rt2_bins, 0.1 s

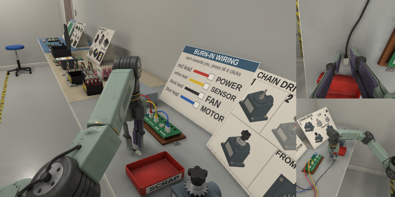R 715 142 886, 3 -7 -100, 93 36 0, 23. Camera 578 -444 1296, 28 88 -39, 95 -30 0

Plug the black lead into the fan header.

0 128 129 126 128 128 128 207
